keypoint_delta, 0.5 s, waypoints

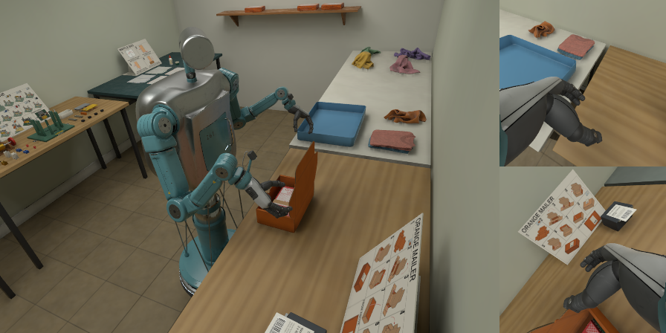R 52 674 822, 81 43 40, 14 53 -84, 71, tips 15 4 125, 21 90 125, 4 90 125. L 205 781 1479, -3 72 -69, -89 -33 -30, 71, tips 15 -4 124, 21 -90 126, 4 -90 125. Base. Camera 1686, -5 55 83, 100 9 0

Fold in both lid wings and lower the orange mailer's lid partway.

R503500502499497505501502498t500499500i500500500m500500500 L513458353523448461517474472t500500500i500500500m500500500 B500500500
